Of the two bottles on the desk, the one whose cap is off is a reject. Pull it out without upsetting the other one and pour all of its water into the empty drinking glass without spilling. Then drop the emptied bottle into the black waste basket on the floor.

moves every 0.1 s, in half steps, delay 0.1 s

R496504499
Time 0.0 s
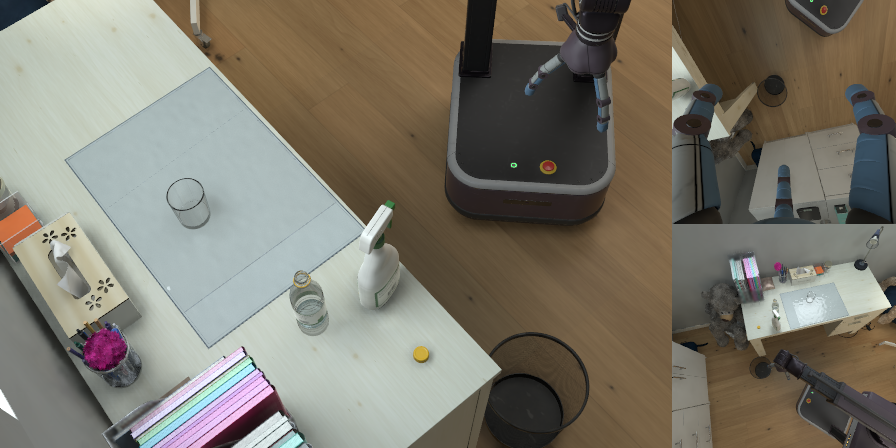C560 R580795483500600500599500487142t500418647i571541647m429541647e583734507

R494504494501502498500
R489504488499504496500
R480504474499512491500t500501500
R466504458496518486500
R450502444494526481500t500502501i497498501m503498501
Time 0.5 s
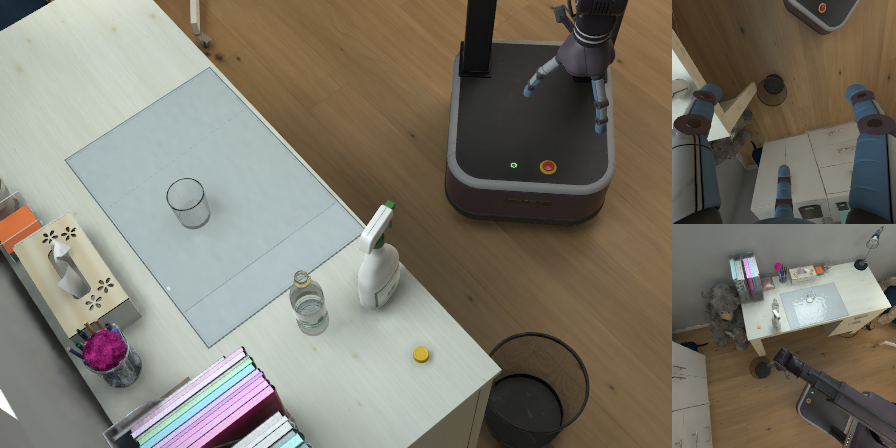C560 R579795482502600500599498485142t500418647i571541647m429541647e581734506

R437500433494532476500t500506502i491495503m508495503
R426498427492534474500t500501501i499499501m501499501
R419494424493536472500t500505501i495497502m505497502
R412492426490536473500t500499498i502501498m498501498
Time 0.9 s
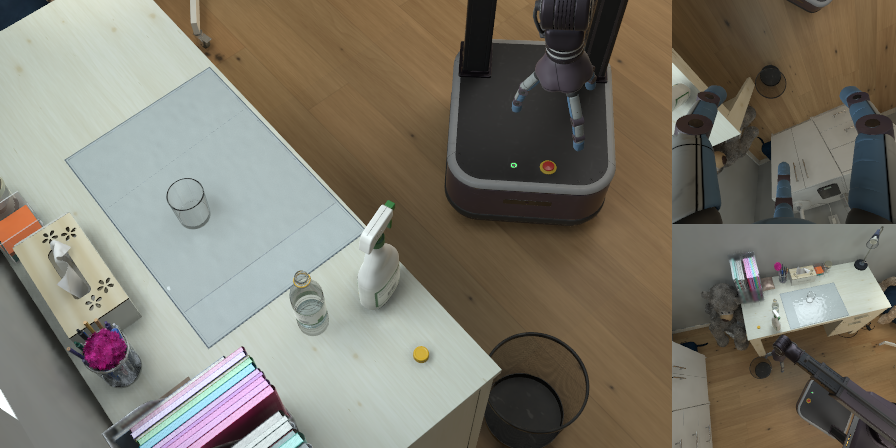C560 R570794471514599495594485469137t500423648i566538649m434538649e567734498

R407490428490536473500t500502500i496498501m504498501
R401488431490536473500t500508502i488493503m512493503
R396486433491536471500t500501500i501501500m499501500
R391484438491536471500t500503500i498499500m502499500
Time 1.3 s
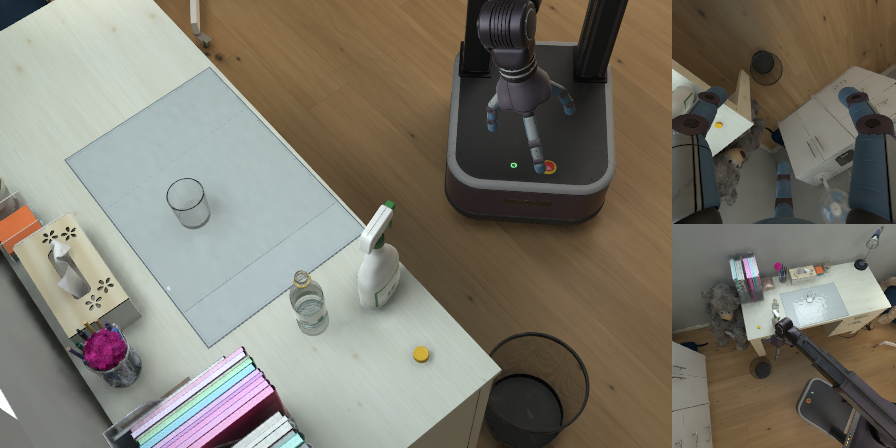C560 R556791459528595486581469451131t500425648i563536649m437536649e547734490

R385482442490536473500t500495497i507504496m493504496
R379480446490536473500t500500499i502501499m498501499
R378480450490534473500t500506501i495497501m505497501
R374478455490534473500t500501500i501501499m499501499
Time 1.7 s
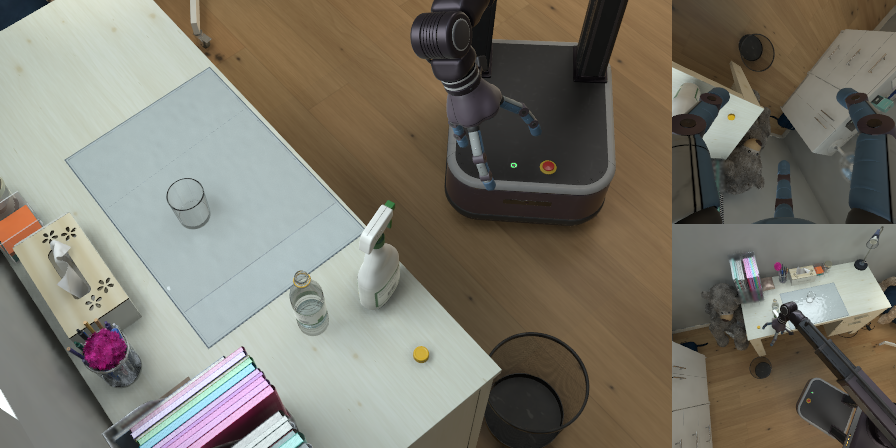C560 R538787448539588474563454438132t500425647i564537648m436537648e525734486

R374478459490532475500t500498499i504502498m496502498
R372476467490532475500t500497499i504502498m496502498
R370476471490530475500i503501499m497502499
R368474476489530477500t500502500i499499500m502499500
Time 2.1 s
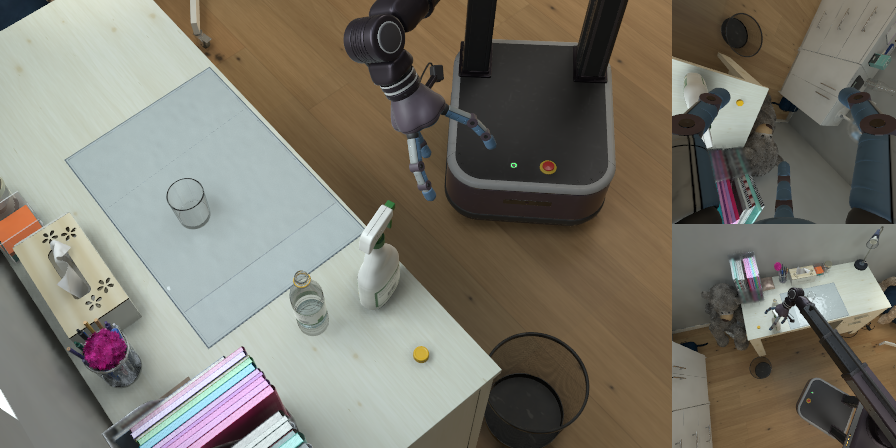C560 R517782441545580461542442430134t500426647i565538647m435538647e503734485

R369474481489528477500t500501500i500500499m500500499
R369474487489528477500t500502500i499500500m501499500
R369474492489526477500t500505501i494497502m505497502
R368474495489526477500t500500499i498499500m502499500
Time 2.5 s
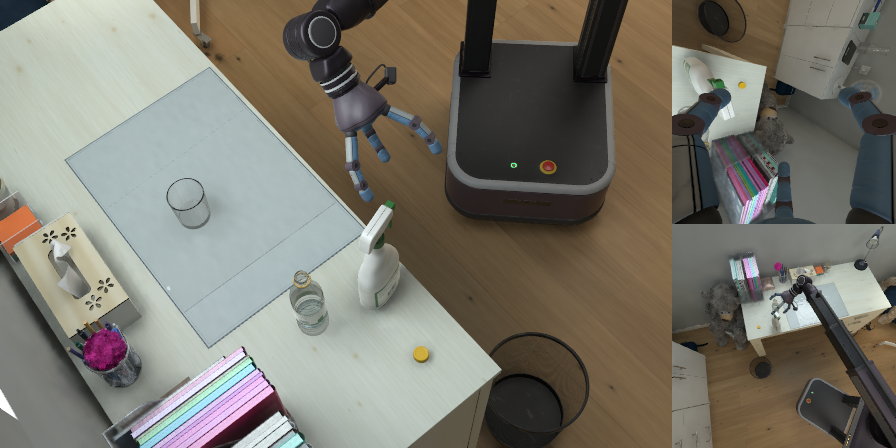C560 R495776437548571448521433429132t500427647i565537647m435537647e481734487

R368474500488526479500t500502500i495497501m505497501
R369474504488526479500t500498500i501501499m499501499
R370472509488524479500t500502501i497499501m503499501
R373474512488522479500t500507501i492496501m508496501
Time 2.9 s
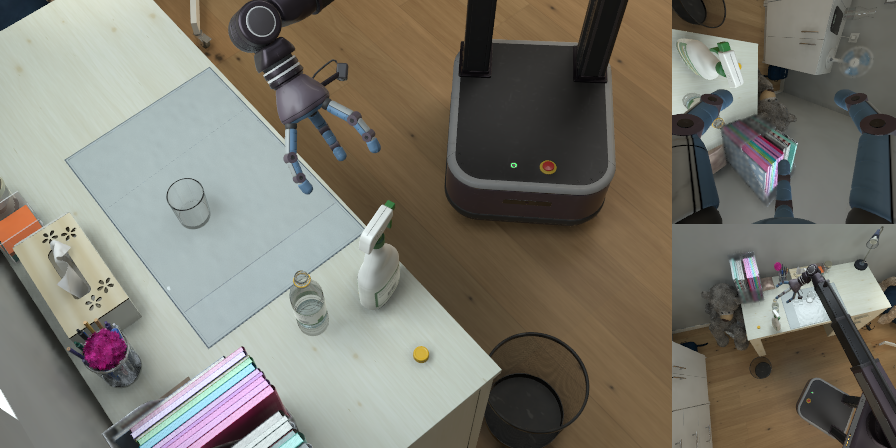C560 R473770437548561437502428431124t500429647i561535648m439535648e461734492

R374474514490522481500t500501500i499499500m501499500
R386478517489520483500t500504500i496497500m505497500
R400480518490518486500t500495499i505503498m495503498
R424486516493512489500
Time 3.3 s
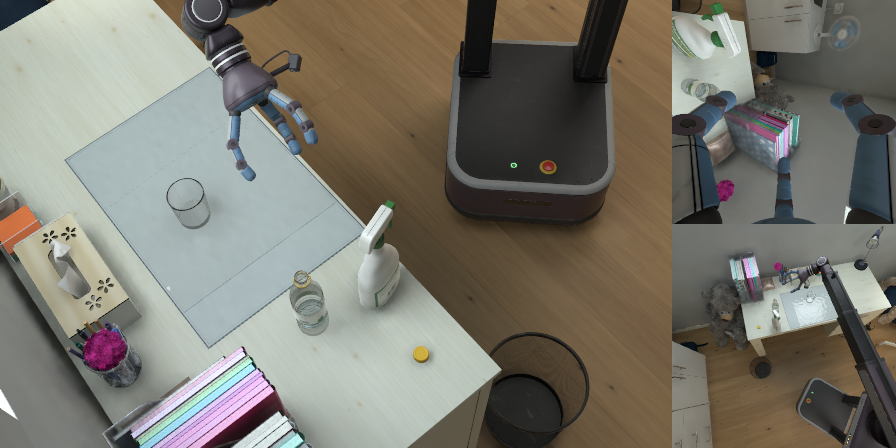C560 R452765439545552427484424437117t500433648i557533648m443533648e443734498

R449492512494508492500i505503499
R473496505
R489498502499502497500
R496500501
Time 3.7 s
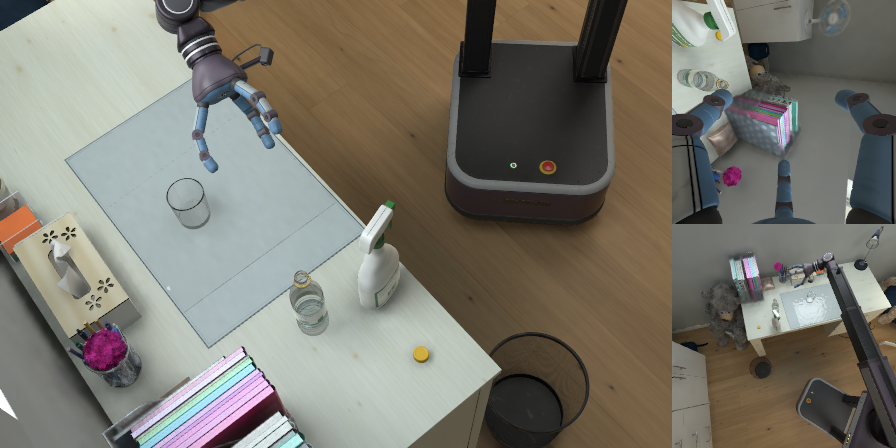C560 R441762441544547423477423440126t500429647i561536647m439535646e435734502

hold
hold
hold
hold
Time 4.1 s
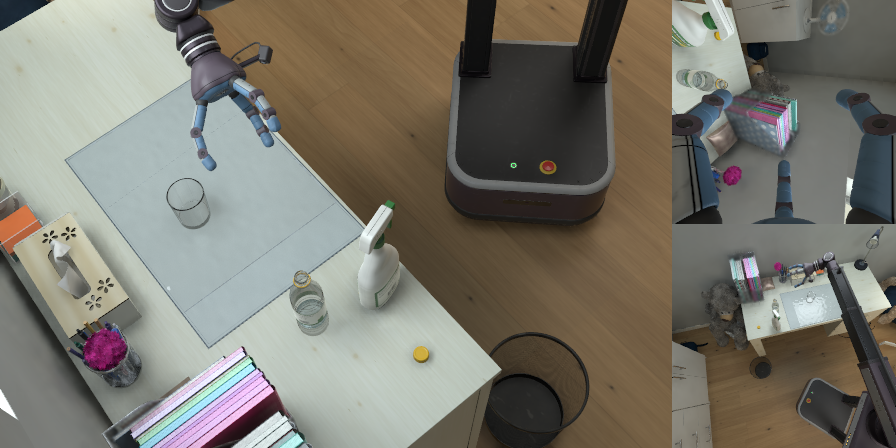C560 R441762441544546423476423441126t500429647i562536647m439536646e434734503

hold
R497504497
hold
hold
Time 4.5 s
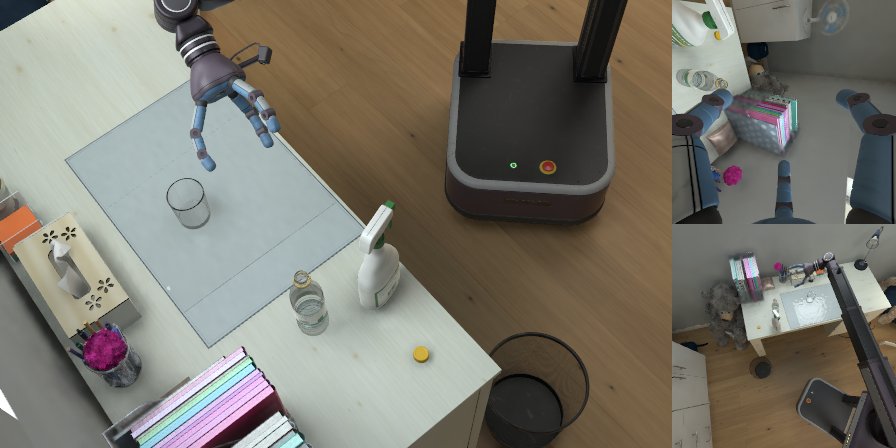C560 R441762441544546423476423441126t500429647i562536647m439536646e434734503

R498504499
hold
hold
R498504499
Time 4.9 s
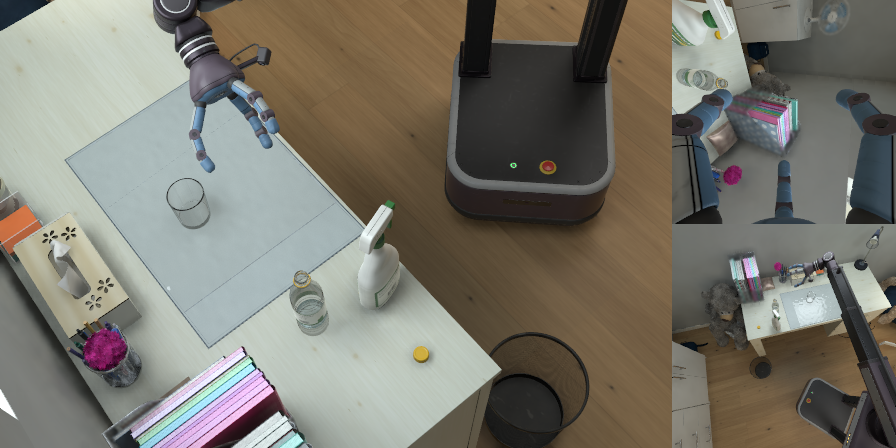C560 R441762441544546423476423440126t500429647i562536647m439536646e434734502

R498510499
R498516499
R500526500e502522501
R498532499e502530501
